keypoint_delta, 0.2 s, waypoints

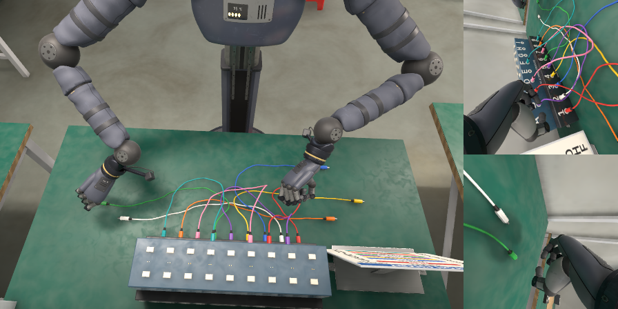R -431 886 344, -67 72 19, -27 0 -96, 9, tips 18 30 106, 18 64 107, 6 43 74, -10 40 66, -21 39 60. L 206 796 283, 24 73 -64, 96 -7 28, 10, tips 18 -29 106, 17 -65 108, 6 -44 74, -10 -41 65, -21 -39 60. Base. Camera 1760, 2 87 49, 100 -2 0

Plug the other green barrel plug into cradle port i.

R500500500501500504499500495t500500500i500499500m500500500r500500500l500500500 L524506513526498517522498504t500500500i500500500m500500500r500501501l500500500 B500500500
